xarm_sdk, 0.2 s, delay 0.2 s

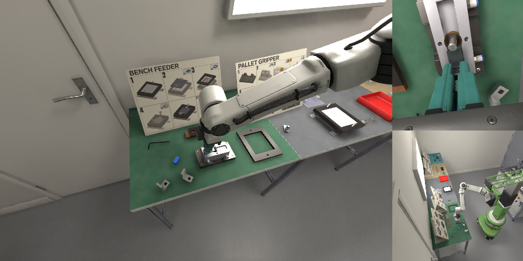R 792 6 84, 0 0 -100, -100 9 0, 9. Base. Head -22 50. Camera 513 167 572, 59 -23 -77, -37 -93 0
arm.set_servo_cartesian([791.9, 6.1, 83.9, -179.9, 0.0, -94.9])
arm.set_gripper_position(82)
base.move(0.0, 0.0, 0.0)
head.move(-21.6, 50.5)

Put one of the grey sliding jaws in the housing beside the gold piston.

arm.set_servo_cartesian([791.6, 6.4, 77.9, -179.9, 0.0, -94.9])
arm.set_gripper_position(2)
head.move(-21.7, 50.4)
